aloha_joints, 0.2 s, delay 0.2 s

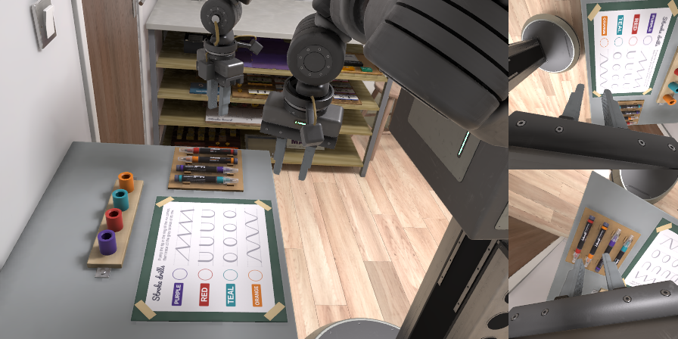R joints 123 33 -123 108 -69 22 128, 509 -265 1033, 0 0 -100, -56 83 0, 30. L joints 121 18 -96 121 -70 25 -91, 411 69 1095, 1 -13 -99, 94 -33 5, 30. Torso joints 727. Base. Camera 573 623 1481, -15 -81 -57, -99 12 9
[2.112, 0.312, -1.669, 2.117, -1.216, 0.432, -1.594, 0.27, 2.152, 0.568, -2.145, 1.892, -1.197, 0.387, 2.237, 0.27, 0.727, 0.000, 0.000, 0.000]

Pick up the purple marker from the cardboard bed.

[2.110, 0.289, -1.661, 2.037, -1.207, 0.374, -0.748, 0.27, 2.140, 0.520, -2.180, 1.854, -1.150, 0.388, 1.677, 0.27, 0.726, 0.000, 0.000, 0.000]
